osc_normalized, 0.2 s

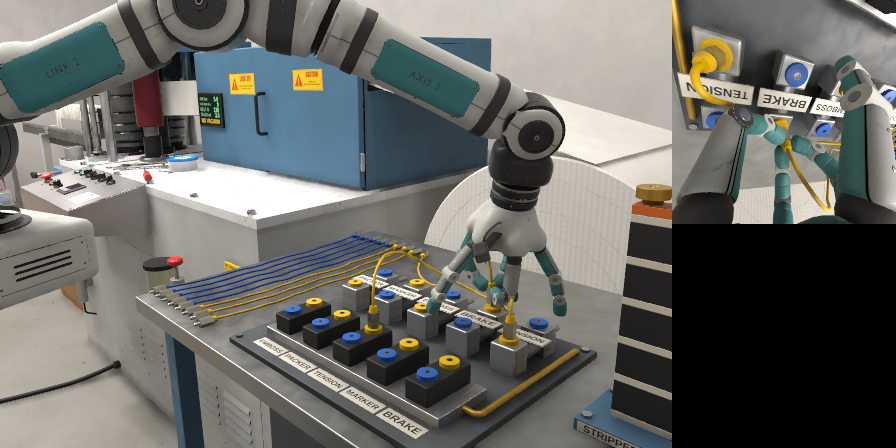R 475 -545 874, 16 20 -97, 82 53 24, 11, tips 0 -11 129, 89 -29 145, 10 10 131, -10 11 131, -89 -29 145. Base. Camera -289 -756 1189, 82 50 -26, 51 -86 -3

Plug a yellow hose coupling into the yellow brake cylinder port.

[0.000, 0.000, 0.000, 0.000, 0.000, 0.000, 1.00, 0.000, 0.000, 0.000, 0.000, 0.000, 0.000, 0.000, 0.000, 0.000, 0.000, 0.000, 0.000, 0.000, 0.000, 0.000, 0.000, 0.000, 0.000]
